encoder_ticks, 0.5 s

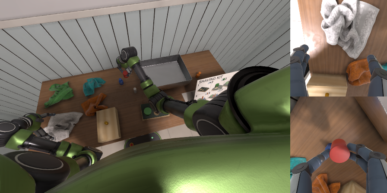R joints -15 27 86 20 -78 150, 651 -29 130, 1 0 -100, -69 -73 -1, 36, tips 0 -26 145, 12 27 146, -12 27 146. L joints 52 4 126 33 -103 139, 369 489 164, 0 0 -100, 100 -8 0, 126, tips 0 75 145, 12 -74 147, -12 -74 147. Torso joints 676. Base. Camera 93 -17 810, 41 -13 -90, -31 -95 0
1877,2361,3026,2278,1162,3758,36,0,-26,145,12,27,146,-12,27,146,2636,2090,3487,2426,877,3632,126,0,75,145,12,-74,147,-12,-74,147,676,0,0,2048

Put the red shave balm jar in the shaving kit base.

1878,2168,3333,2238,1063,3843,21,0,-13,141,12,16,143,-12,16,144,2635,2090,3486,2426,878,3632,126,0,75,145,12,-74,147,-12,-74,147,676,0,0,2048
